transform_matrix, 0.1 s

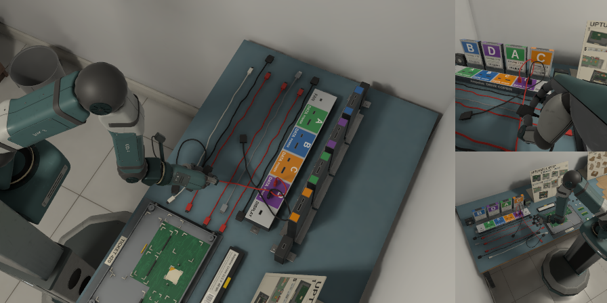R 292 -384 105, 59 -13 -80, -20 -98 1, 9, tips 17 30 107, 18 63 108, 6 45 63. Base. Camera -202 -755 1431, 39 23 -89, 38 -92 -7
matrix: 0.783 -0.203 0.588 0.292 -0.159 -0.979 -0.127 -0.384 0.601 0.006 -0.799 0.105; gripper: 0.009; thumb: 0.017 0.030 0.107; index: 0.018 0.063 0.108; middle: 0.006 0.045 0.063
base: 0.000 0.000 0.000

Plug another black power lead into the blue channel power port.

matrix: 0.783 -0.201 0.588 0.292 -0.157 -0.980 -0.125 -0.384 0.601 0.005 -0.799 0.104; gripper: 0.000; thumb: 0.017 0.034 0.104; index: 0.019 0.056 0.104; middle: 0.006 0.045 0.064
base: -0.004 0.000 0.000
